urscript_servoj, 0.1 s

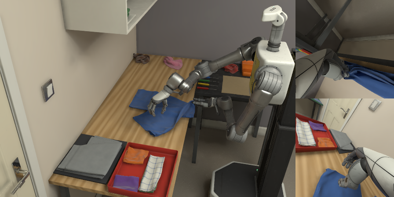R joints 60 10 -62 87 30 -69 45, 655 170 146, 5 3 -100, 80 60 6, 43, tips 14 21 134, 25 80 135, 6 81 135, -12 81 132. L joints 16 -1 -80 81 -57 -60 -43, 463 -181 33, 99 10 9, -13 74 66, 0, tips 18 -47 135, 27 -56 136, 8 -55 135, -11 -51 132. Torso joints 757. Base. Camera 359 1663 1195, 20 -83 -53, -97 -24 0
servoj([1.0403, 0.1754, -1.0854, 1.5154, 0.5243, -1.2034, 0.7871]) # right
rq_move(150) # right
set_thumb([0.014, 0.021, 0.134]) # right
set_index([0.025, 0.080, 0.135]) # right
set_middle([0.006, 0.081, 0.135]) # right
set_ring([-0.012, 0.081, 0.132]) # right
servoj([0.2708, -0.0257, -1.3989, 1.4164, -0.9944, -1.0514, -0.7480]) # left
rq_move(255) # left
set_thumb([0.018, -0.047, 0.135]) # left
set_index([0.027, -0.056, 0.136]) # left
set_middle([0.008, -0.055, 0.135]) # left
set_ring([-0.011, -0.051, 0.132]) # left
set_torso([0.757])
set_base([0.000, 0.000, 0.0000])

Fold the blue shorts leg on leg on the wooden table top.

servoj([1.0437, 0.1194, -1.1106, 1.3853, 0.5296, -1.0988, 0.7330]) # right
rq_move(149) # right
servoj([0.2711, -0.0254, -1.3989, 1.4172, -0.9926, -1.0513, -0.7509]) # left
set_thumb([0.024, -0.092, 0.108]) # left
set_index([0.018, -0.029, 0.122]) # left
set_middle([0.006, -0.041, 0.128]) # left
set_ring([-0.011, -0.051, 0.131]) # left
